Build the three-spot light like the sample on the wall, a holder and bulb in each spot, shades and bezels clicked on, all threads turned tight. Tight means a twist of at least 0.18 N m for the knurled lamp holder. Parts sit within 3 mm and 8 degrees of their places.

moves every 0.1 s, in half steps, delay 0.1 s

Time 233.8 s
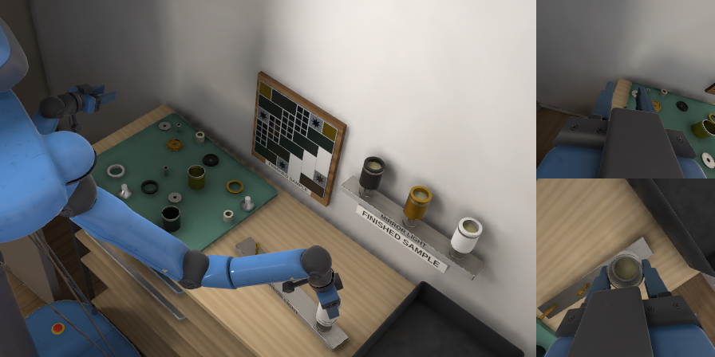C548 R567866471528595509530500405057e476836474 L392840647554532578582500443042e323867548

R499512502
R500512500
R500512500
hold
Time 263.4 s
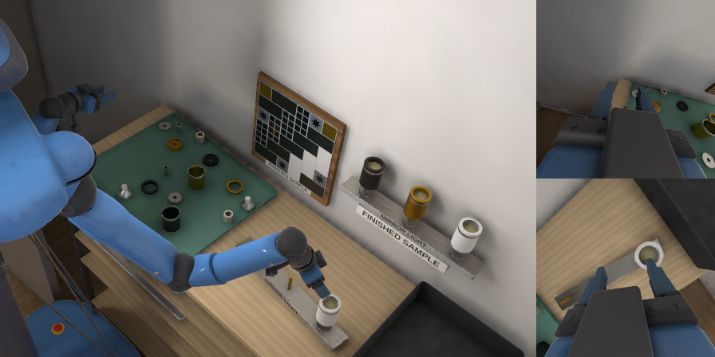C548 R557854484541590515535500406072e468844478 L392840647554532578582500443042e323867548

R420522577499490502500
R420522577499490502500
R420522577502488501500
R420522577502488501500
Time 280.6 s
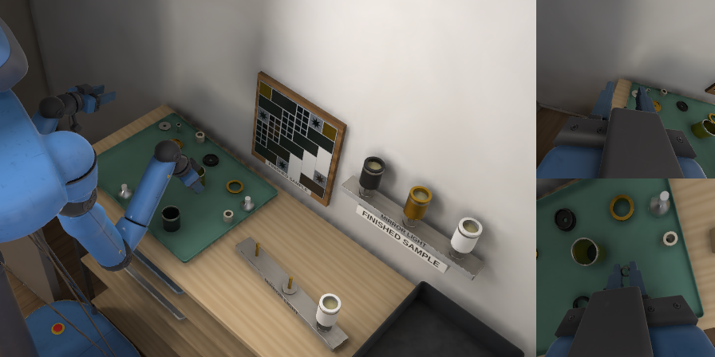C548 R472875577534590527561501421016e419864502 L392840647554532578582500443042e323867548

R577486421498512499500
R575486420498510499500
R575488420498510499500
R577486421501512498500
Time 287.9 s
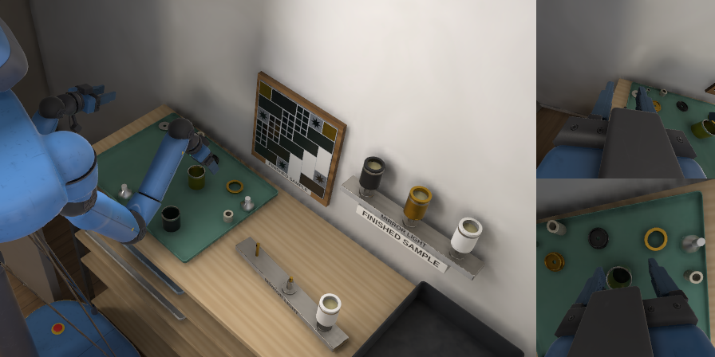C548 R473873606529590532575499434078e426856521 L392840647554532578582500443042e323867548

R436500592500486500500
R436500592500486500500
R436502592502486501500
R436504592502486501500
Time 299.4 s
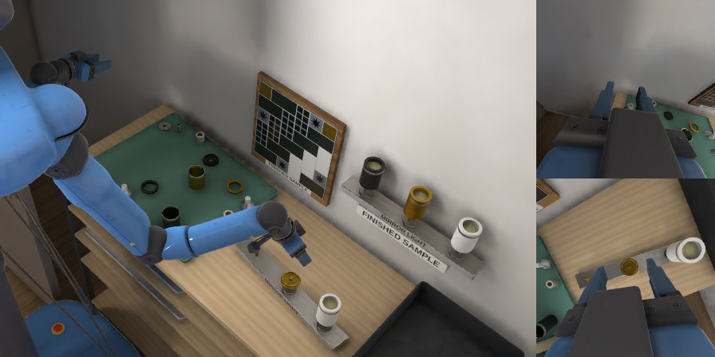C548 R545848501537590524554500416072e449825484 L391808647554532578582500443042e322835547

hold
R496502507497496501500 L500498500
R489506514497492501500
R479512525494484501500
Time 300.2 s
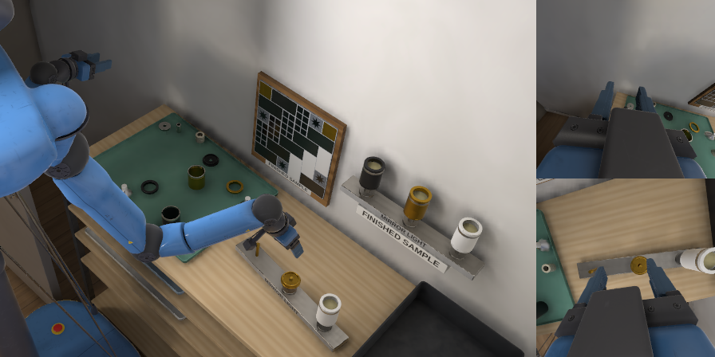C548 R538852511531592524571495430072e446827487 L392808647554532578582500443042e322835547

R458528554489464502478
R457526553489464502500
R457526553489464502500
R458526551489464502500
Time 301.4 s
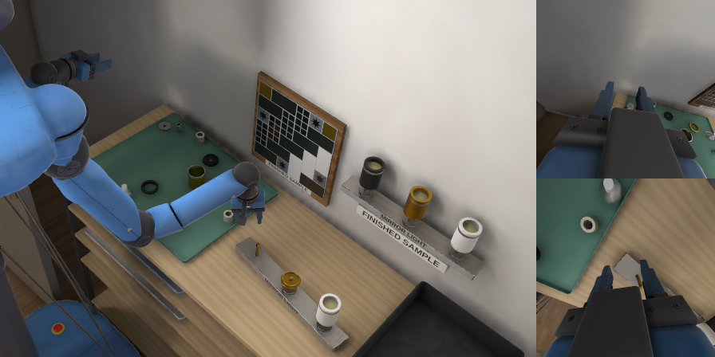C548 R510871546508599514599491508050e438828499 L392808647554532578582500443042e322835547

R459526552489464502500
R459526552489464502500
R460526551488464504500
R464522546491468503500
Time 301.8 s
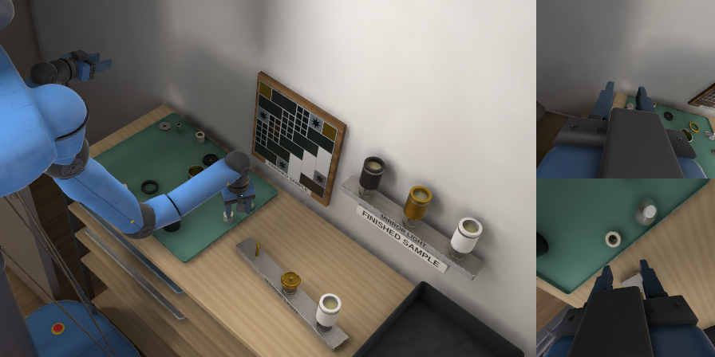C548 R501877558503600506593495535050e437827505 L392808647554532578582500443042e322835547

R469518537492472502500
R478514526494480501500
R488508516497488501500
R494502506
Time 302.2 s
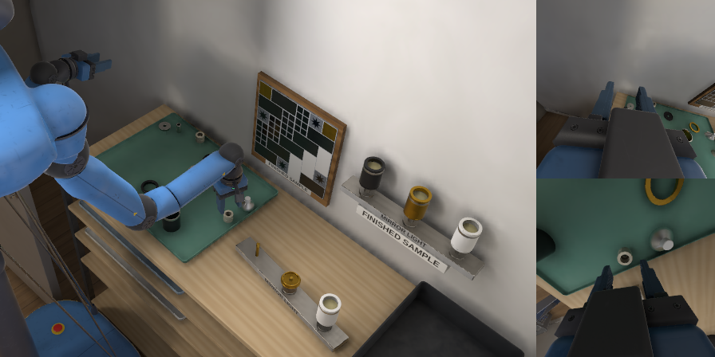C548 R496881566501600500585499552050e437826510 L392808647554532578582500443042e322835547

R497500501
hold
R500500500
R500502500
R500514500
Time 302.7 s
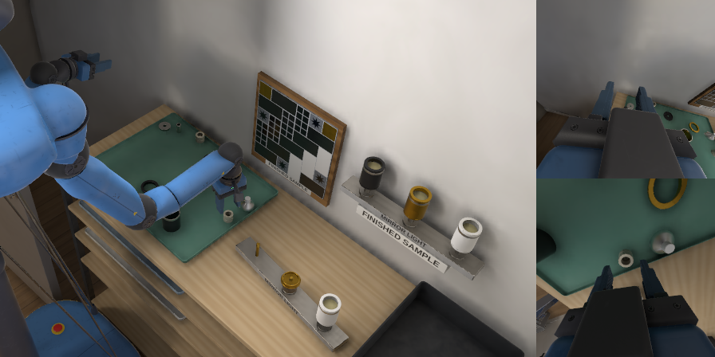C548 R495881566501600500585499553050e437825511 L392808647554532578582500443042e322835547

R500528500
R501542498
R501548498
R500540500
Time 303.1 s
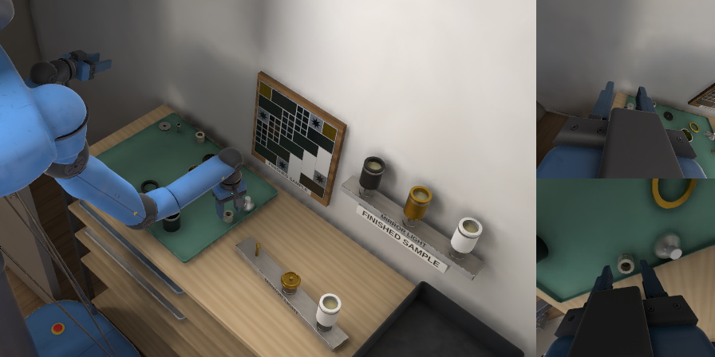C548 R495889566500600500585500553050e437825511 L392808647554532578582500443042e322835547

R500524500
R500510500
hold
hold
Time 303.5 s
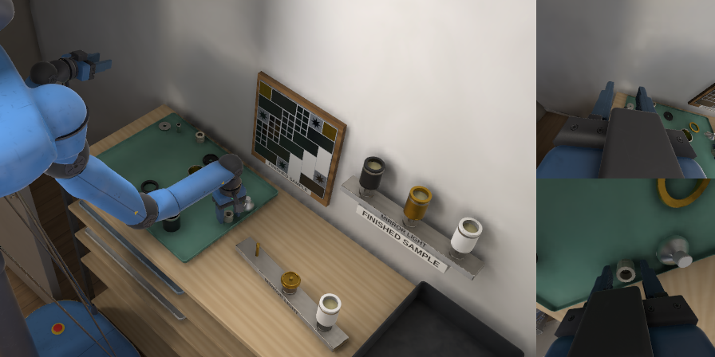C548 R495893566501600500585499553050e438825511 L392808647554532578582500443042e322835547

R498500499500500500468
hold
hold
hold
hold
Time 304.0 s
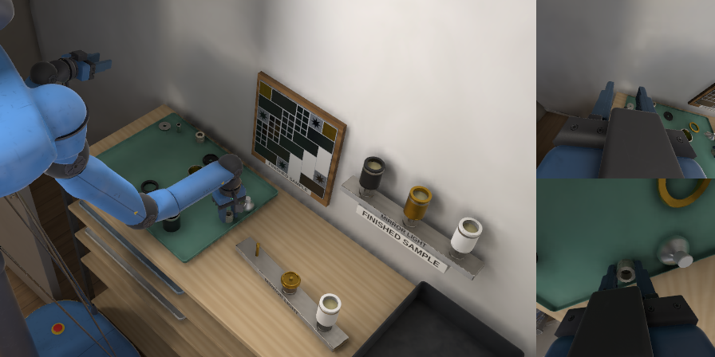C548 R495894566501600500585499553031e437825511 L392808647554532578582500443042e322835547

hold
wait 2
R500486500 L502508494498500503500
R501472498500502500500 L505518484494502506500
R509454489500506500500 L509532470489502510500
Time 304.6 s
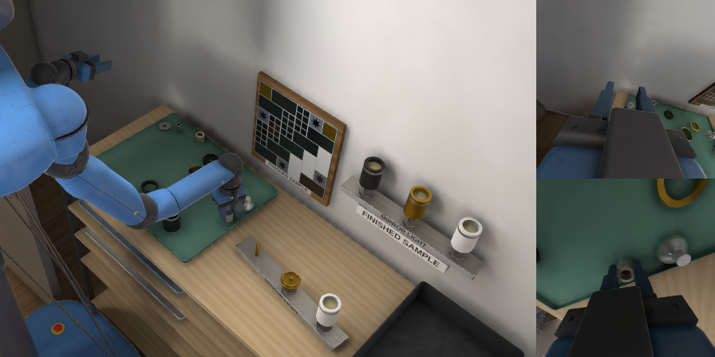C548 R495892566501600500585499553030e437825511 L392810646554534577582500443042e322835547

R518440476499512502500 L513546458484502514500
R534436455499516502500 L518564445478504516500
R549442439500516500500 L522576436473504520496
R559456426500516500500 L524582430470504524500
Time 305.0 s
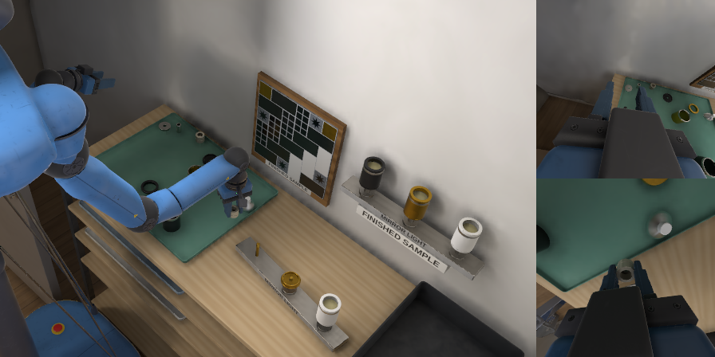C548 R501879559500600500589500545030e438826509 L395821636551550570581501441042e320835546

R562468421500518500500 L525584428470504524500
R564476420500518500500 L523582427470504524500
R563480417498518499500 L522582429469506523500
R563482417498518499500 L522580429469506523500
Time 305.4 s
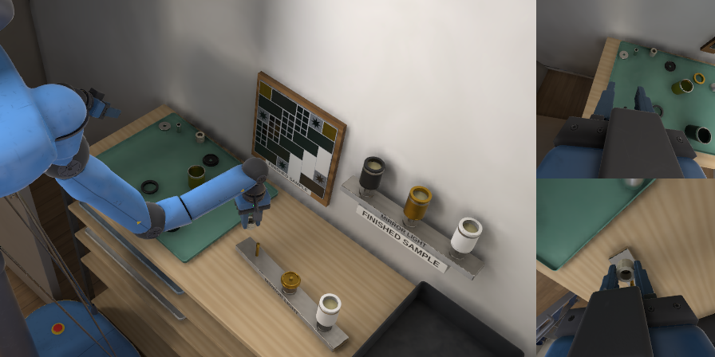C548 R514872541500600501595500533030e444825503 L400840620542572556579502438038e318835547

R565482418498518499500 L521580426469504523500
R565482418500516500500 L521580426470504524500
R564482420500516500500 L520580428470506524500
R564482420498518499500 L520578428469506523500
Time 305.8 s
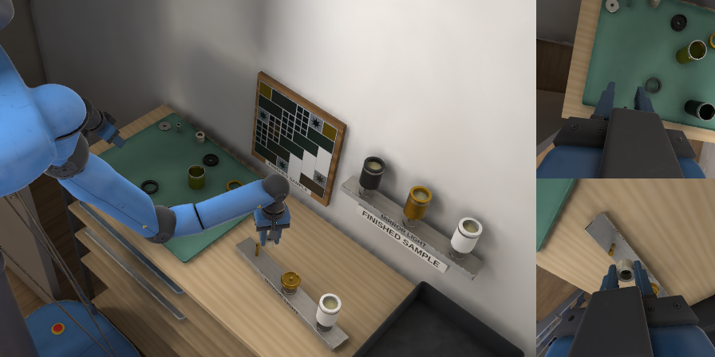C548 R528869523500600500598500520030e452822498 L405858604528589536576502435038e320835551

R562482421498518499500 L519574429470504521500
R554492430500516500500 L517562437474504519500
R543504444500512500500 L514550449480504516500
R524514466499508497500 L509534468486502510500
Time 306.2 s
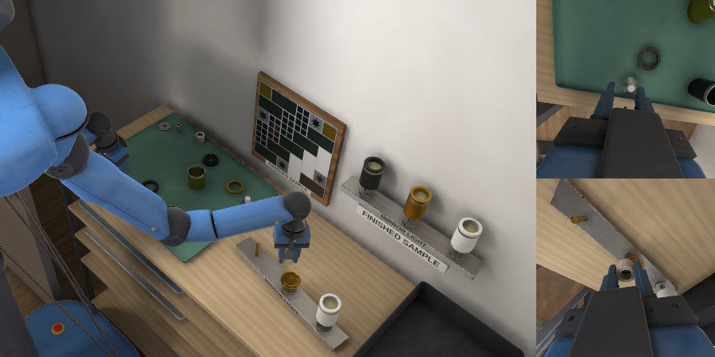C548 R541866506500600500600500507030e462817493 L409873590514598517574501432038e327835554

R510516485499506497500 L503520481491500506500
R502510497 L501508491
R500502500 L501502498497500501500
hold
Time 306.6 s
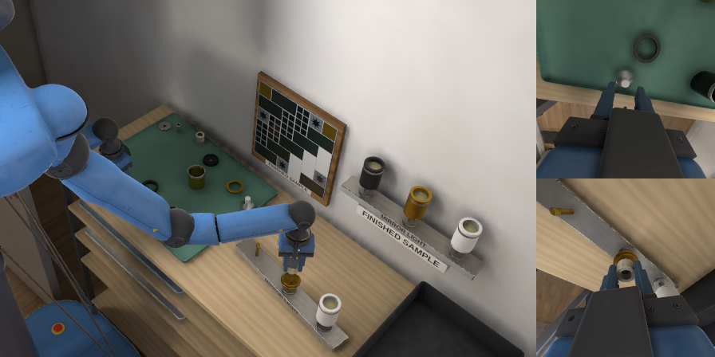C548 R543869503501600500600499504030e464815491 L410877586510599511573500432038e329835555

hold
R499502490 L500498500
R499508483
R501512484
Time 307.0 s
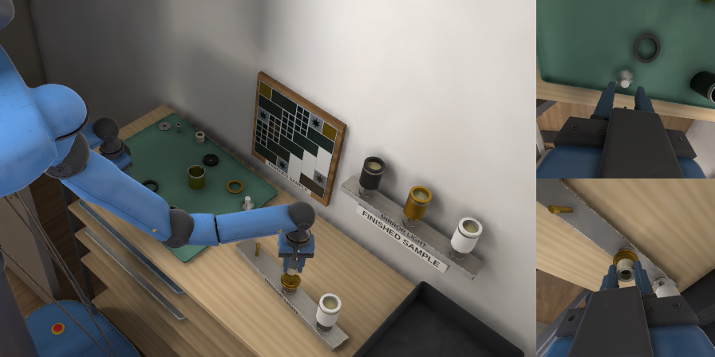C548 R543870502501600500600499504030e464815490 L410877586510599511573500432038e330835555

R499516490
R498516496
R498516499
R500514500
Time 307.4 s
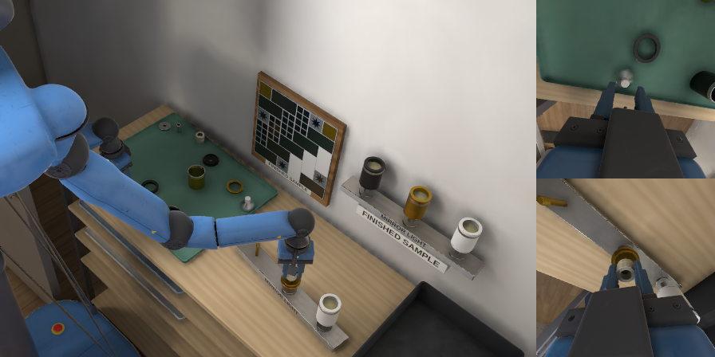C548 R543873500501600500600499504030e463816489 L410877586510599511573500432038e330835555

R500512500
R500506500
hold
hold
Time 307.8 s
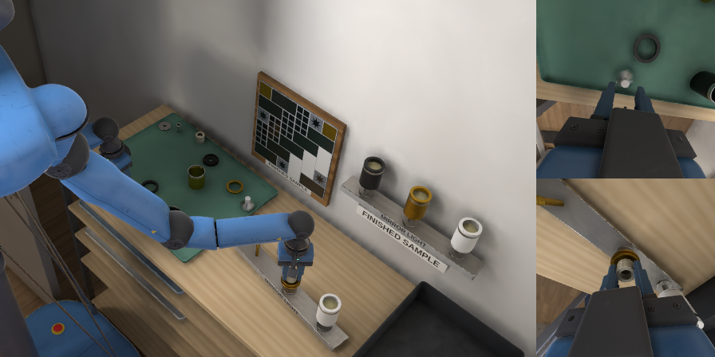C548 R543876500501600500600499504030e463816489 L410877586510599511573500432038e330835555

R500502500
R500506500500506500500
R500506500500544500500
R500504500500584500500
R500504500500602500500 L500500500
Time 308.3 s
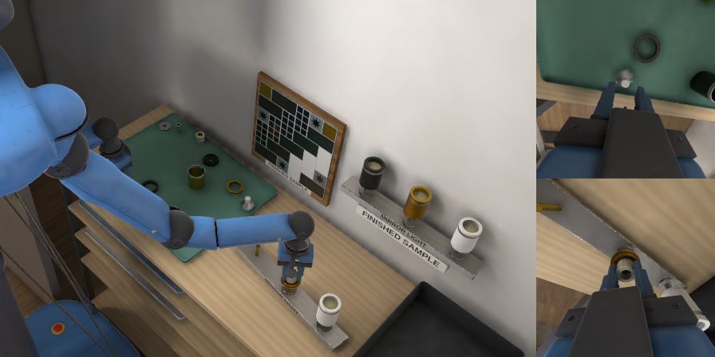C548 R543876500501600500599499490030e464815489 L410877586510599511573500432038e330835555

R500504500500606500500
R500504500503606499500
R500504500503606499500
R500504500500606500500
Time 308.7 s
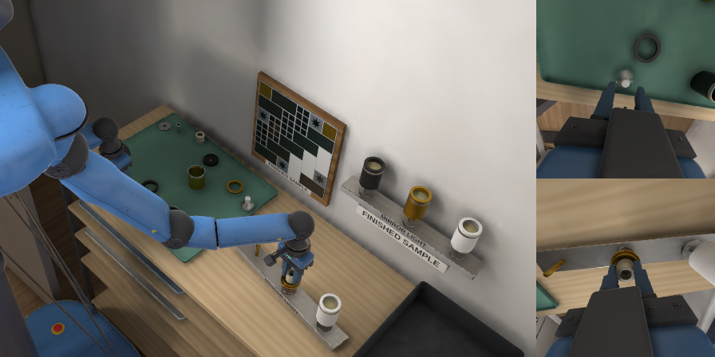C548 R543876500501600500564499423030e464815489 L410877586510599511573500432038e330835555

R500504500502606501500
R500504500503606499500
R500504500501606498500
R500504500503606499500
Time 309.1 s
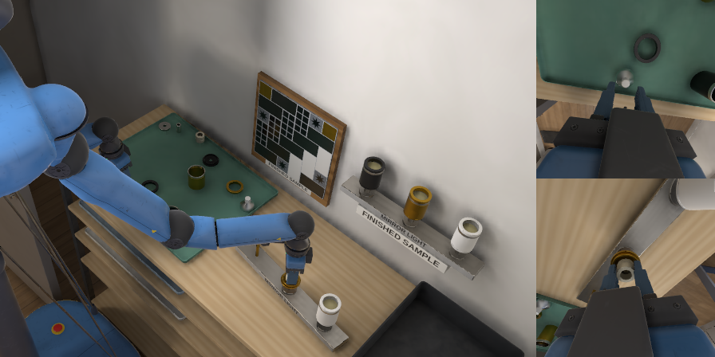C548 R543876500500600499490500401030e464815490 L410877586510599511573500432038e330835555

R502504501503606499500
R500504500501606498500
R500504500501606498500
R500504500501606498500
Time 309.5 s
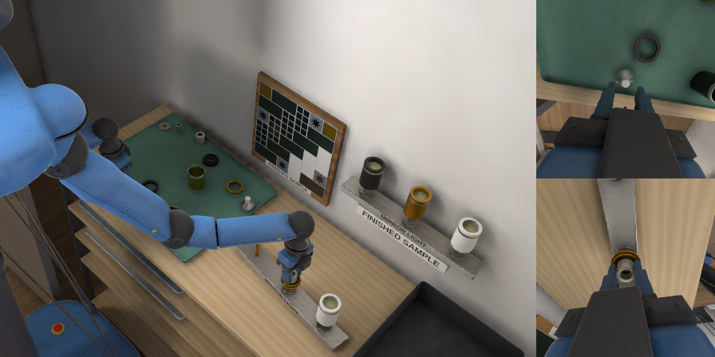C548 R543876500500600499422500438030e464815490 L410877586510599511573500432038e330835555

R500504500501606498500
R501504498502606497500
R501504498502606497500
R501504498501606498500
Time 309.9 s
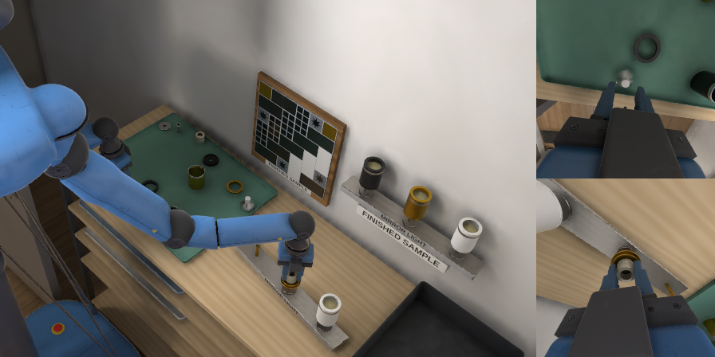C548 R543876500500600500401500512030e464815490 L410877586510599511573500432038e330835555

R501504498501608498500
R500504500501608498500
R500504500500598500513
R500502500500562500500
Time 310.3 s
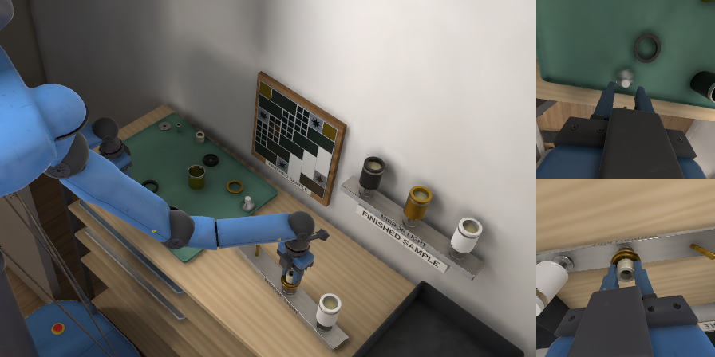C548 R543876500501600500440500580030e464815489 L410877586510599511573500432038e330835555

hold
hold
R500500500
hold
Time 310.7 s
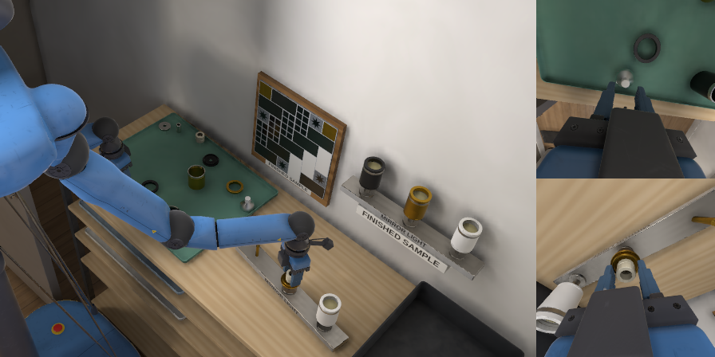C548 R543877500500600500463500593043e464815489 L410877586510599511573500432038e330835555

hold
hold
hold
R500500500500458500500
R500500500498414499500
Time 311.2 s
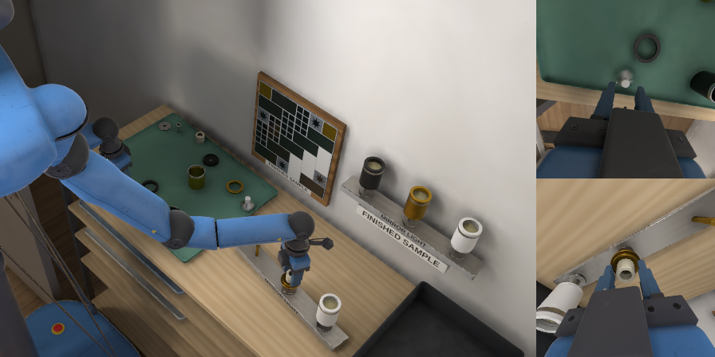C548 R543876500501600500459500591043e464815489 L410877586510599511573500432038e330835555

R500498500498398499500
R498498499500396500500
R498500499499396502500
R500500500499398502500
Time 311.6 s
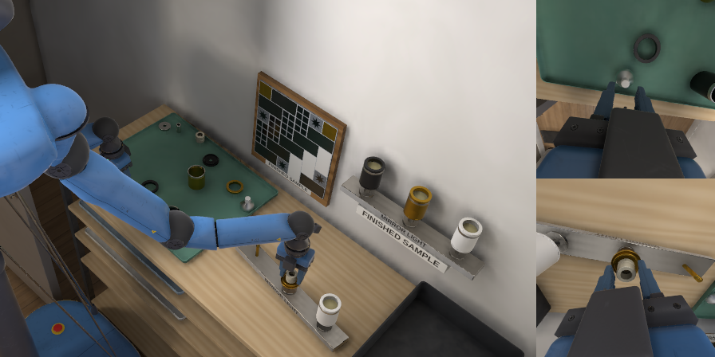C548 R543876500501600500407501537043e463816489 L410877586510599511573500432038e330835555

R500498500500396500500
R500498500500396500500
R500500500500396500500
R500500500500396500500
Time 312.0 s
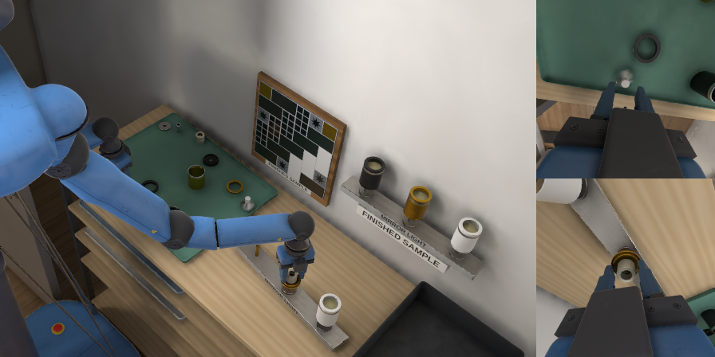C548 R543876500501600500408500461043e464815489 L410877586510599511573500432038e330835555

R498498499498396499500
R498498499498398499500
R500500500500398500500
R500500500499396502500
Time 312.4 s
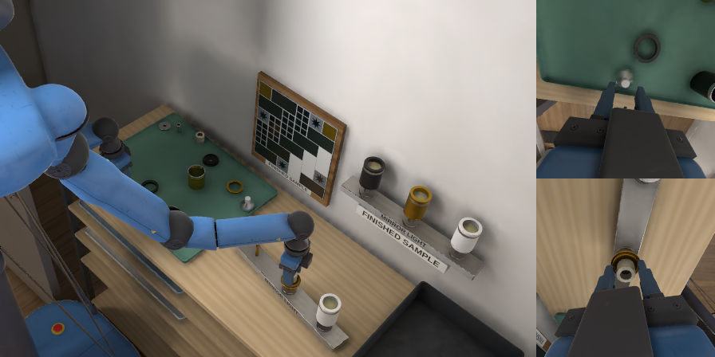C548 R543876500501600500462500407043e463816489 L410877586510599511573500432038e330835555

R500498500499396502500
R500498500500396500500
R500498500500396500500
R500500500498398499500
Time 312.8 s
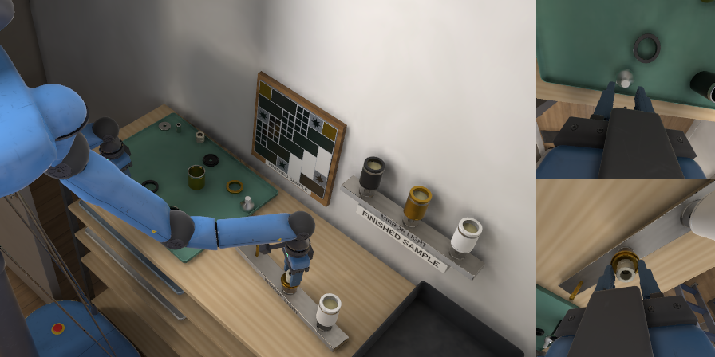C548 R543876500500600500539500408043e464815489 L410877586510599511573500432038e330835555

R500498500498398499500
R498498499500396500500
R500500500500396500500
R500500500498396499500
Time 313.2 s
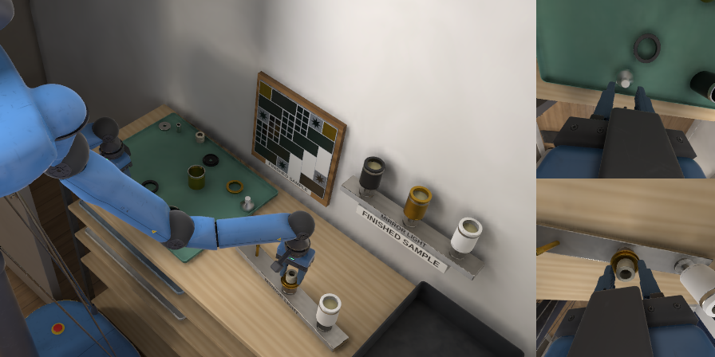C548 R543876500500600500593500463043e464815489 L410877586510599511573500432038e330835555

R500498500498396499500
R498498499499398502500
R500498500499398502500
R500500500500396500500
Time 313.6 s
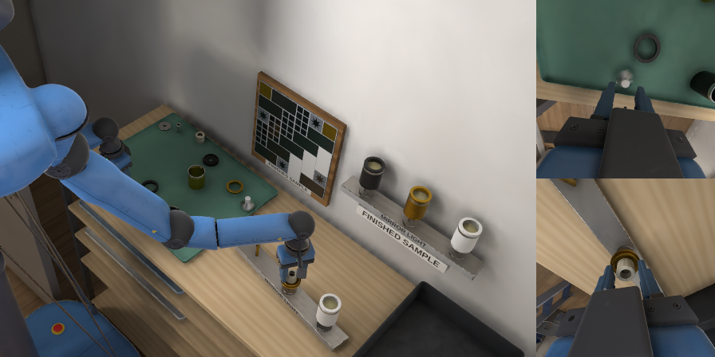C548 R543876500500600500592500539043e464815489 L410877586510599511573500432038e330835555

R500500500500396500500
R500498500498404499500
R500498500498440499500
R498500499500478500500
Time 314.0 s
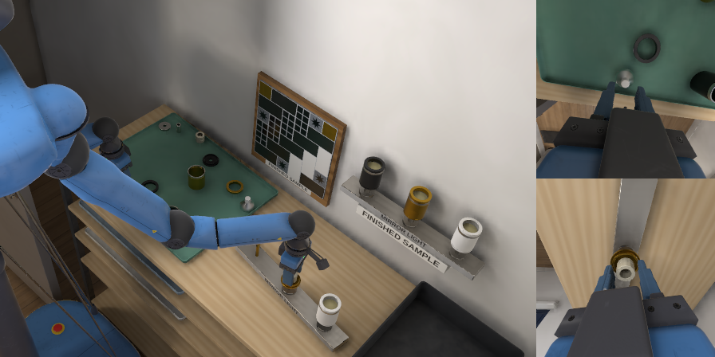C548 R543876500501600499543500590043e464815490 L410877586510599511573500432038e330835555

hold
R500500500500502500475
hold
R500498500500500500500
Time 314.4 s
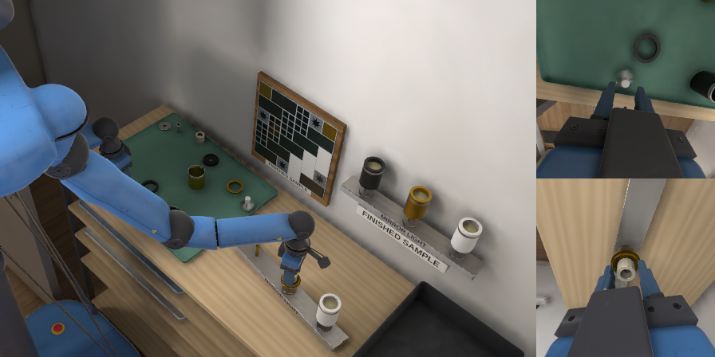C548 R543876500501600499540500592043e464815490 L410877586510599511573500432038e330835555

hold
hold
hold
R500500500500508500500
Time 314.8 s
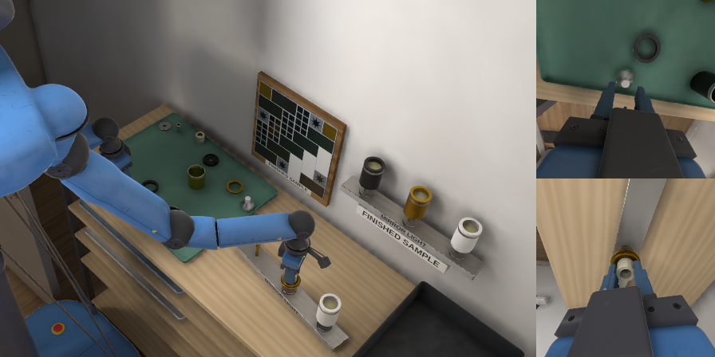C548 R543876500500600499540500592030e464815490 L410877586510599511573500432038e330835555

R500500500500544500500
R500500500501582498500
R500500500501600498500
R500500500503602499500
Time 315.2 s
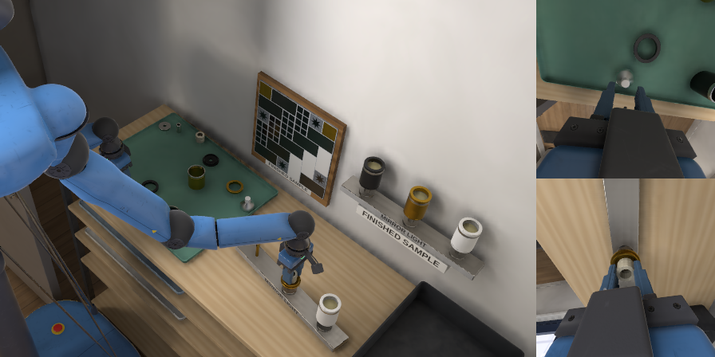C548 R543876500500600499574500567030e464815490 L410877586510599511573500432038e330835555

R499500502503602499500
R500500500501604498500
R500500500501604498500
R502500501501604498500
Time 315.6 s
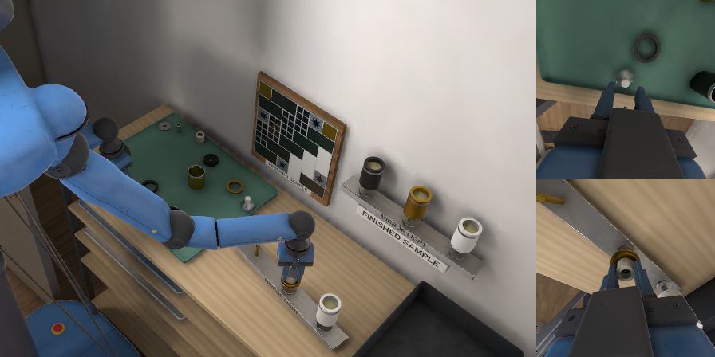C548 R543876500500600499600500496030e464815490 L410877586510599511573500432038e330835555

R502500501501604498500
R502500501501604498500
R502500501501604498500
R502500501501604498500
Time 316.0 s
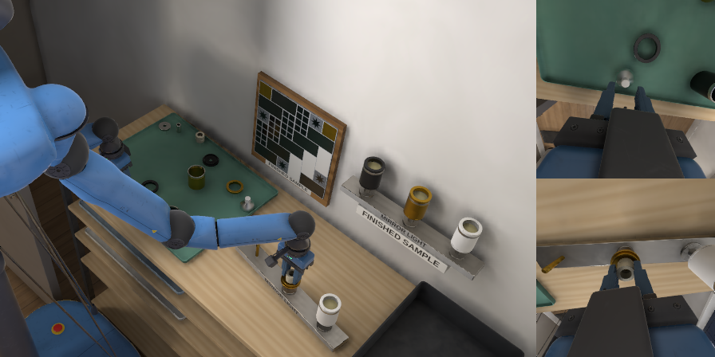C548 R543876500500600500567500426030e464815490 L410877586510599511573500432038e330835555

R502500501501604498500
R502500501501604498500
R503500499501602498500
R503500499499602497500
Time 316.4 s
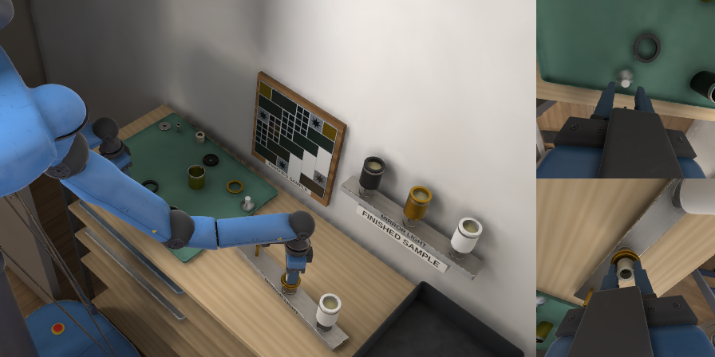C548 R543876500500600500495500400030e464815489 L410877586510599511573500432038e330835555

R503500499499604497500
R503500499501604498500
R503500499501604498500
R503500499501604498500
